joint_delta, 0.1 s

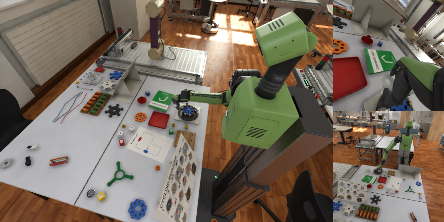R joints -10 34 100 -71 66, 407 -425 841, 0 0 -100, 58 -81 0, 25, tips 18 19 107, 16 74 108, 6 45 65, -10 42 58. Torso joints 807. Base. Camera 292 493 1789, 13 -66 -74, -97 -23 3

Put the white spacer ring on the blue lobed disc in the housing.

R500500500499500485t500504499i501496499m500500500r500499501 B500500457
